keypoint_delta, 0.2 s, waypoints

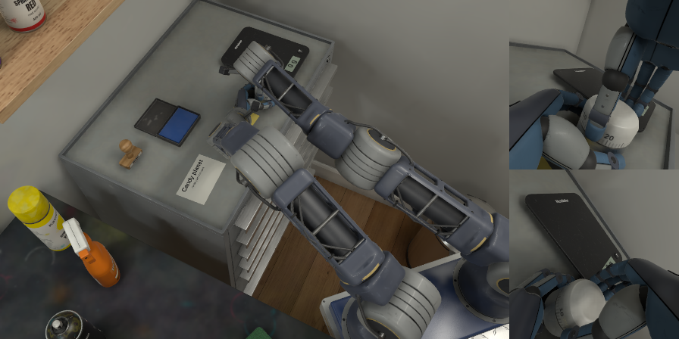R 26 919 822, 0 100 0, 38 0 93, 62, tips 12 2 104, 17 77 105, 3 75 105, -10 71 102. L 25 952 818, 79 35 49, 53 -1 -85, 55, tips 12 -7 104, 20 -75 105, 5 -75 105, -8 -36 47. Camera 974, 0 85 52, 100 0 0

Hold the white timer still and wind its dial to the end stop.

R500500500495500488505500512t501494500i500505500m501507500r500511500 L500500500491500513507500488t502471495i499516499m500516497r500501500
